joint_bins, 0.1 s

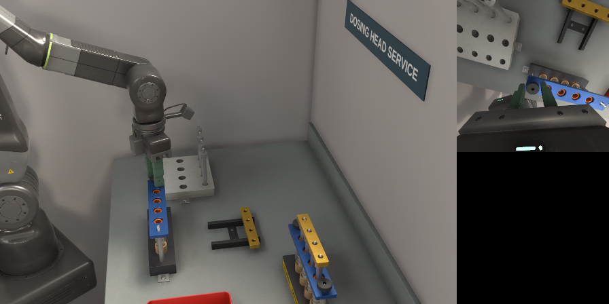R joints 26 7 105 0 67 167, 318 -197 126, 0 0 -100, -22 -97 0, 32. Torso joints 383. Camera -255 -1082 809, 58 64 -51, 73 -68 -2

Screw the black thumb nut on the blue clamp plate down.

128 128 128 128 128 128 91 128
